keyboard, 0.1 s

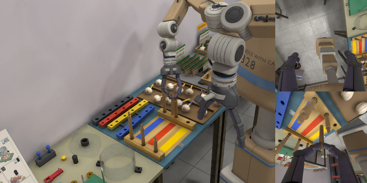R 95 818 1202, 1 88 -47, 100 1 5, 3, tips 0 -9 146, 0 11 146. L 178 565 659, 0 100 0, -56 0 83, 126, tips 0 75 146, 0 -74 147. Base. Camera 994, -4 54 84, 100 8 0

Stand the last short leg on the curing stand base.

R> d15 f5 s5 q4 x3
